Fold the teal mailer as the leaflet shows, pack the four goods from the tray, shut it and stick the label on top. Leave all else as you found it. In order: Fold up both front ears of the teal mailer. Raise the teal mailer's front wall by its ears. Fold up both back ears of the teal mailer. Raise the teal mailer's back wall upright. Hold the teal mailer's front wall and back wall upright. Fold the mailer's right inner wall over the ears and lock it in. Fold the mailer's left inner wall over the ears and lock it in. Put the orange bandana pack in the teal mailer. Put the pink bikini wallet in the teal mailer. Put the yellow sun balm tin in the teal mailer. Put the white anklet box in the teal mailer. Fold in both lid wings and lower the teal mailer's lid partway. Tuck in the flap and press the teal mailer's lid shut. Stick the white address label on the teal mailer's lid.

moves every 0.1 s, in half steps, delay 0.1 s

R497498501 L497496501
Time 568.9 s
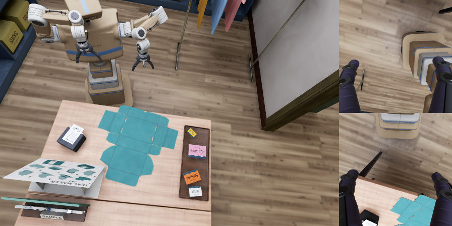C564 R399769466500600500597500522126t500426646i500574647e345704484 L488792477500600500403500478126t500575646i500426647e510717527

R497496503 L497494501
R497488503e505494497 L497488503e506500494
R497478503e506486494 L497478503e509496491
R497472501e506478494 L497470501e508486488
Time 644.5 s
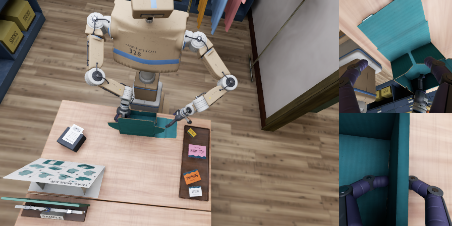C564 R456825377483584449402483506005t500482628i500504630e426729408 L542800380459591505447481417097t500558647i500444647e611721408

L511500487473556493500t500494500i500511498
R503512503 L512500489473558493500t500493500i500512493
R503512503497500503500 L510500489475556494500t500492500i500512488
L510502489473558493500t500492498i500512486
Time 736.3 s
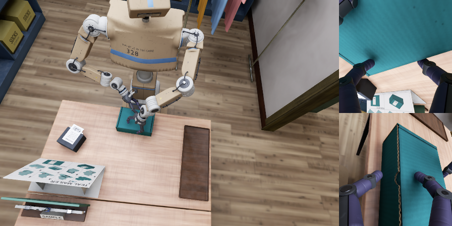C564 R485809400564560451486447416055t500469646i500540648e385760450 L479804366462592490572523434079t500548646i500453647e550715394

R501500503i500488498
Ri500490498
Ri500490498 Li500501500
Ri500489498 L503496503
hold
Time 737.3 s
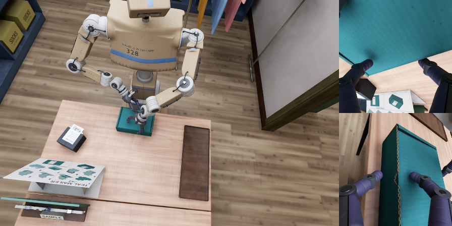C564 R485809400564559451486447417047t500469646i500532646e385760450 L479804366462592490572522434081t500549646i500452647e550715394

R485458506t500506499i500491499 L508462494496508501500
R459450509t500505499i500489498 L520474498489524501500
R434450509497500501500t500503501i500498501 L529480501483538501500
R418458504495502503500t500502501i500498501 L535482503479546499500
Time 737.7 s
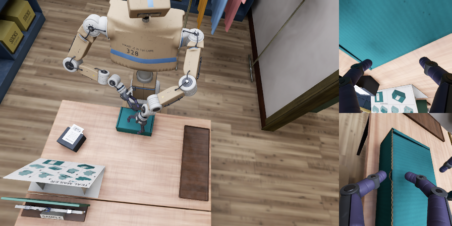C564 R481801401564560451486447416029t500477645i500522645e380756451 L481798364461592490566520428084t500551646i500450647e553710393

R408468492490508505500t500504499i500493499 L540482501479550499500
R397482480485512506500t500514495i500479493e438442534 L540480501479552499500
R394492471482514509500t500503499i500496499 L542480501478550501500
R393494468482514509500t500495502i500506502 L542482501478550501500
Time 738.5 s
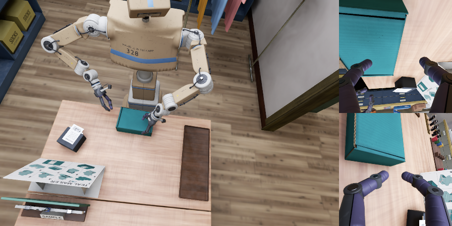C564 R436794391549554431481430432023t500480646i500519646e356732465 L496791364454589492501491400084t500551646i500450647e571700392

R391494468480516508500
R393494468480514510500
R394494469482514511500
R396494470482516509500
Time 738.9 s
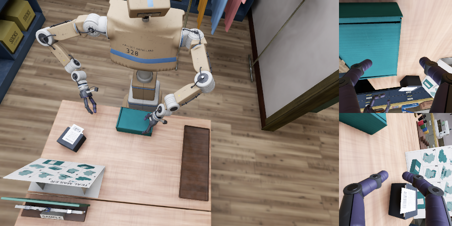C564 R411793384538546420479420444024t500479646i500520646e353725469 L497791364454589493495489401084t500551646i500450647e571699393

R406494473485514508500
R425494479487510506500
R451496488490508505500
R482496496
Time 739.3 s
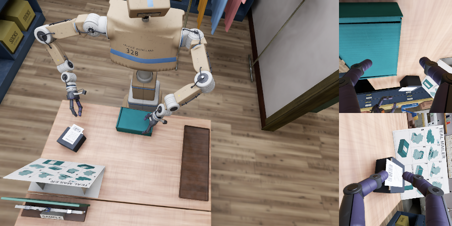C564 R390792377528539412479413455024t500479646i500520646e352722470 L497791364454589493495489401084t500551646i500450647e571699393

hold
hold
hold
R501498503
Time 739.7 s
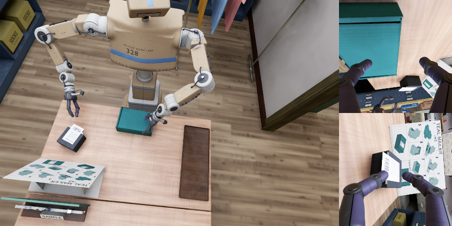C564 R388792377525537411479412458024t500479646i500520646e352723470 L497791364454589493495489401084t500551646i500450647e571699393

R502500501499500502500t500501500
R504518495492500504500t500505498i500493498
R506538489485500508500t500501500i500499500
R506550487480500510500t500506498i500492497e537578483
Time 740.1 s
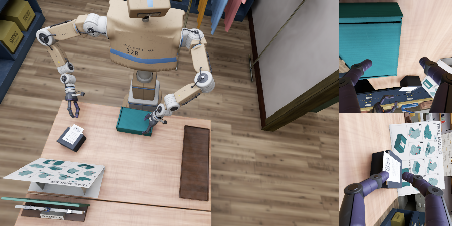C564 R388795376525534409481410461019t500482645i500517646e353726470 L497791364454589493495489401084t500551646i500450647e571699393

R507552485477500511500t500498501i500502501
R507542479482502511500t500503499i500494499
R506530477487502506500t500498501i500504502
R506516475
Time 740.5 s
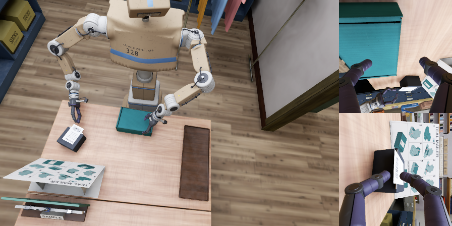C564 R388805371523522405488404475014t500483645i500514645e362742467 L497791364454589493495489401084t500551646i500450647e571699393

R506504475497500501500t500498501
R504498474
R504498476
R503498486
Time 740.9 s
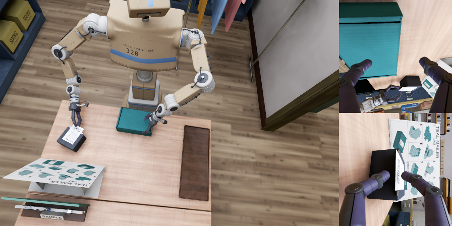C564 R389807365523520405489403477020t500482646i500518647e366747464 L497791364454589493495489401084t500551646i500450647e571699393

hold
hold
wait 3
R504494501
hold
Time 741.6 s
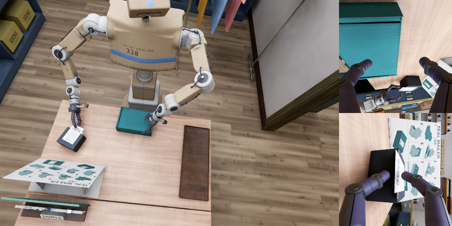C564 R389807364523520405489403477020t500482646i500518647e367747463 L497791364454589493495489401084t500551646i500450647e571699393

R504496501
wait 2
Rt500504500i500495500
hold
Rt500505500i500495500
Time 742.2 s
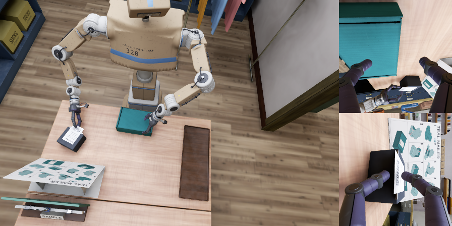C564 R389807364523520405489403477018t500482646i500517647e367747463 L497791364454589493495489401084t500551646i500450647e571699393

Rt500504500i500495500
Rt500504500i500495500
Rt500504500i500495500
Rt500504500i500495500
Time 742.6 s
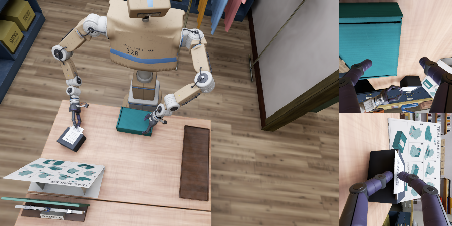C564 R389807364523520405489403477006t500488646i500511647e367747463 L497791364454589493495489401084t500551646i500450647e571699393

Rt500504500i500495500
Rt500504500i500498500
Rt500501499i500496498
Rt500504497i500490495
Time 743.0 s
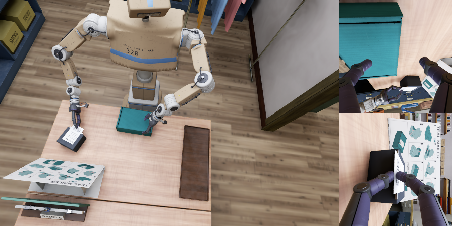C564 R389807364523520405489403477000t500492646i500508647e367747463 L497791364454589493495489401084t500551646i500450647e571699393

Rt500508496i500485493
Rt500508496i500486493
R503494505t500508496 L501496504t500493500i500506500
R501482509 L492496504t500487500i500512500
R500468513 L484496505i500512500
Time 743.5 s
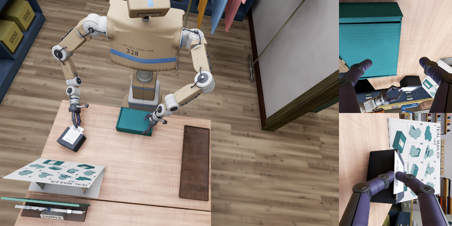C564 R389807363523520405489403477000t500493645i500506646e367747463 L497791364454589493495489401082t500549646i500451647e571699393

R501452517 L481496506i500512500
R502436520 L481496506499502502500t500491500i500512500
R510426514 L490498505t500489500i500512500
R526428511500498500500 Lt500488500i500512500
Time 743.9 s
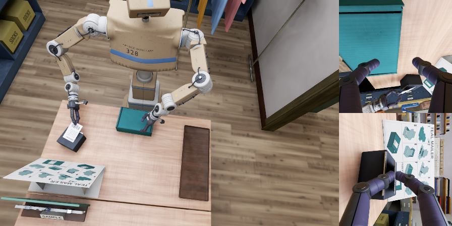C564 R389797366522521405489403476000t500493645i500505646e360740465 L493791365454588493494489401055t500537646i500466647e568699392

R558450517500494500500 Lt500488500i500512500
R586478527498490499500 Lt500491500
R599494531498488499500e513522494 Lt500494498i500509497
R599500533499488502500e516528491 Lt500496500i500505500
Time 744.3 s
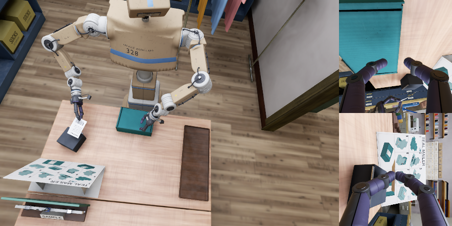C564 R401787370526521406489404476000t500493645i500505646e357735467 L492791365453588493494489401026t500522646i500479647e568700392

R601500532500488500500 Lt500494498i500509497
R604500530498488499500 Lt500487495i500518493
R601500532498488499500 Lt500498500i500502500
R599500531500488500500 Lt500495499i500508498
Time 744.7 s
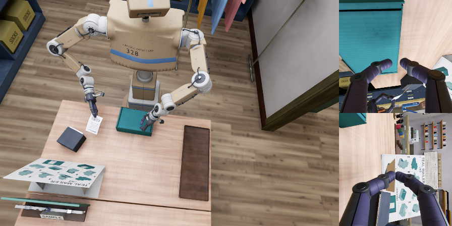C564 R423788376534521408492403475000t500493645i500505646e362742466 L492791365453588493494489401007t500513644i500490643e568700392

R599500531500488500500 Lt500506504i500490505
R603502532500486500500 Lt500505502i500492503
R601502532500486500500e544540487 Lt500505502
R601500532500488500500e549542487
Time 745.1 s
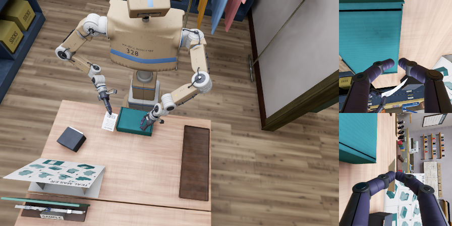C564 R445789383542520412494403475000t500493645i500505646e370752466 L492791365453588493494489401010t500515646i500488646e568700392

R601500532500488500500e555542493
R601502532500488500500e559540494
R584500526500490500500t500509496i500489495
R563498521500492500500
